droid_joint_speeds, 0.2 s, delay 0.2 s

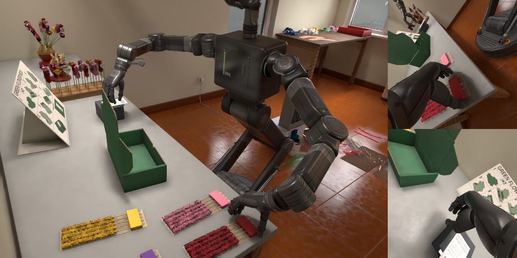R joints 77 70 -73 105 75 -56 16, 515 -322 902, 0 0 -100, 94 35 0, 21, tips 15 29 124, 21 65 125, 4 65 125, -13 66 121, -27 68 109. L joints 52 58 -42 55 106 -91 -113, 476 469 785, 17 -3 -98, 12 99 -1, 84, tips 15 2 126, 21 -97 126, 4 -98 125, -13 -99 122, -27 -97 106. Torso joints 244. Base. Camera 1010 791 1439, -57 -65 -50, -77 64 6

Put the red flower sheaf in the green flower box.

[0.00, 0.00, 0.00, 0.00, 0.00, 0.00, 0.00, 0.77, 0.000, 0.000, 0.000, 0.000, 0.000, 0.000, 0.000, 0.000, 0.000, 0.000, 0.000, 0.000, 0.000, 0.000, 0.000, 0.00, 0.00, 0.00, 0.01, 0.00, 0.00, 0.00, 0.19, 0.000, 0.027, -0.004, 0.000, -0.007, -0.006, 0.000, 0.009, -0.001, 0.000, 0.000, 0.000, 0.000, 0.000, 0.000, 0.000, 0.000, 0.000, 0.00]
